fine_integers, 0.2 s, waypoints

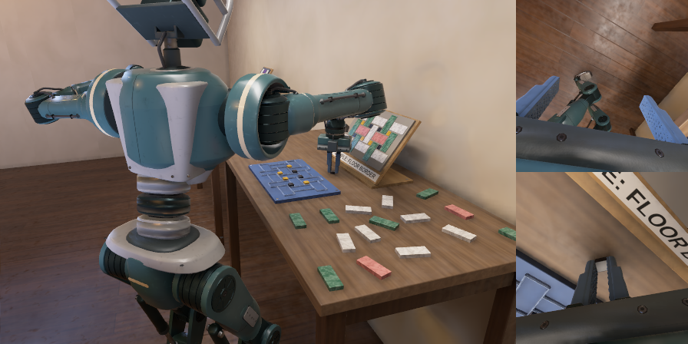R 571 -208 20, 0 0 -100, 13 -99 0, 15. L 293 411 151, 0 0 -100, 86 -50 0, 110. Base. Camera -614 -585 485, 81 47 -36, 49 -87 -3
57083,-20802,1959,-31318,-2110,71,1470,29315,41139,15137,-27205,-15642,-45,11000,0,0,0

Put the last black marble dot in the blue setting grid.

56665,-19655,3659,-31265,-2793,71,0,29301,41143,15140,-27205,-15642,-46,11000,-7,7,0
